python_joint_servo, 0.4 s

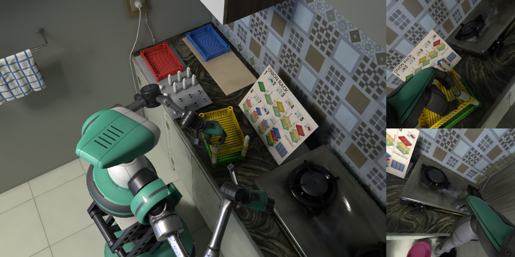R joints 122 105 -77 132 -101 100 -130, 341 -429 1143, 0 1 -100, 86 -51 0, 96, tips 15 -12 123, 21 106 124, 4 106 125, -13 107 122, -28 104 102. L joints 83 16 -63 114 51 -96 57, 426 -87 1072, 3 -4 -100, -89 46 -5, 31, tips 15 -24 124, 24 -70 125, 6 -70 125, -10 -41 63, -22 -40 55. Torso joints 253. Base. Camera -124 -688 2438, 32 44 -84, 80 -60 -1
right.servo_j([2.125, 1.840, -1.345, 2.300, -1.759, 1.747, -2.261])
right.gripper.move(0.096)
right.move_thumb(0.015, -0.012, 0.123)
right.move_index(0.021, 0.106, 0.124)
right.move_middle(0.004, 0.106, 0.125)
right.move_ring(-0.013, 0.107, 0.122)
right.move_little(-0.028, 0.104, 0.102)
left.servo_j([1.450, 0.286, -1.096, 1.997, 0.897, -1.676, 0.987])
left.gripper.move(0.031)
left.move_thumb(0.015, -0.024, 0.124)
left.move_index(0.024, -0.070, 0.125)
left.move_middle(0.006, -0.070, 0.125)
left.move_ring(-0.010, -0.041, 0.063)
left.move_little(-0.022, -0.040, 0.055)
torso.move(0.253)
base.move(0.000, 0.000, 0.000)

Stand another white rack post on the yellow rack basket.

right.servo_j([2.123, 1.842, -1.348, 2.301, -1.761, 1.744, -2.261])
left.servo_j([1.450, 0.457, -1.009, 2.009, 0.966, -1.687, 0.918])
left.move_middle(0.006, -0.071, 0.125)
left.move_ring(-0.010, -0.041, 0.065)
left.move_little(-0.021, -0.038, 0.058)
torso.move(0.254)
